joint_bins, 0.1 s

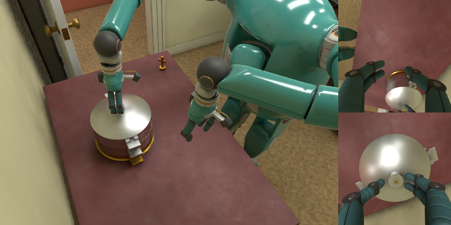R joints 100 42 -88 69 104 -81 -14, 562 -127 984, 1 2 -100, 50 87 2, 43, tips 0 -30 145, 12 30 147, -12 29 146. L joints 100 63 -79 105 -74 81 75, 441 141 1040, 2 -11 -99, 98 21 0, 43, tips 0 31 146, 12 -29 147, -12 -29 147. Torso joints 487. Base. Camera 772 508 1680, -36 -55 -75, -84 55 0

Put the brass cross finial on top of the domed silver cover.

130 135 130 137 129 125 131 87 128 128 128 128 128 128 128 128 128 128 128 128 128 128 128 128 87 128 128 128 128 128 128 128 128 128 128 128 128 128
